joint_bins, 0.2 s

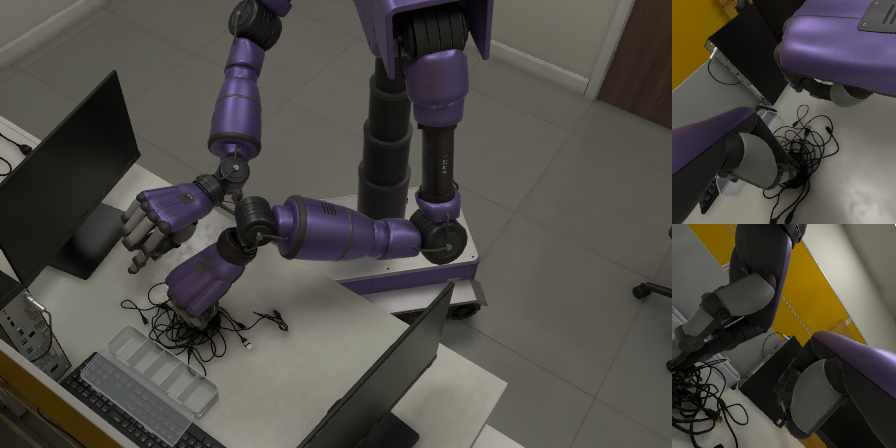R joints 48 -17 -95 53 -59 -45 104, 752 455 867, 73 39 -57, 37 48 80, 0, tips 36 77 140, 30 84 218, 10 77 130, -17 70 116, -39 68 105. L joints -6 20 12 119 14 -78 13, 605 564 794, 0 0 -100, -97 -26 0, 0, tips 28 -67 219, 29 -87 219, 11 -76 119, -17 -71 106, -37 -71 96. Torso joints 565. Camera 471 1529 2286, -12 -62 -78, -98 17 2

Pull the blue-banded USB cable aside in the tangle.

128 128 128 128 128 128 128 0 128 128 128 128 128 128 128 128 128 128 128 128 128 128 128 128 128 128 128 128 128 128 0 128 128 128 128 128 128 128 128 125 128 128 126 127 127 126 128
